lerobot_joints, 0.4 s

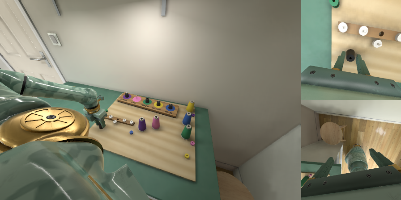R joints 105 74 -87 125 -124 119 -128, 388 -326 220, 0 0 -100, -65 -76 1, 110. L joints 73 119 -104 119 100 -61 43, 183 554 39, 0 0 -100, 44 -90 0, 33. Torso joints 299. Base. Head 48 39. Camera 139 64 545, 52 58 -63, 74 -67 0
{"right_j1.pos": 105.4, "right_j2.pos": 73.6, "right_j3.pos": -87.1, "right_j4.pos": 125.2, "right_j5.pos": -123.6, "right_j6.pos": 119.4, "right_j7.pos": -128.2, "right_grip.pos": 100, "left_j1.pos": 72.5, "left_j2.pos": 119.1, "left_j3.pos": -103.6, "left_j4.pos": 118.9, "left_j5.pos": 99.7, "left_j6.pos": -60.8, "left_j7.pos": 42.7, "left_grip.pos": 30, "t1.pos": 298.7, "forward.pos": 0.0, "left.pos": 0.0, "turn_left.pos": 0.0, "pan.pos": 48.1, "tilt.pos": 39.1}

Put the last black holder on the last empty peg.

{"right_j1.pos": 105.4, "right_j2.pos": 73.6, "right_j3.pos": -87.1, "right_j4.pos": 125.2, "right_j5.pos": -123.6, "right_j6.pos": 119.4, "right_j7.pos": -128.2, "right_grip.pos": 100, "left_j1.pos": 72.5, "left_j2.pos": 119.1, "left_j3.pos": -103.7, "left_j4.pos": 118.7, "left_j5.pos": 99.8, "left_j6.pos": -60.7, "left_j7.pos": 42.5, "left_grip.pos": 0, "t1.pos": 298.7, "forward.pos": 0.1, "left.pos": 0.0, "turn_left.pos": 0.0, "pan.pos": 47.9, "tilt.pos": 39.2}
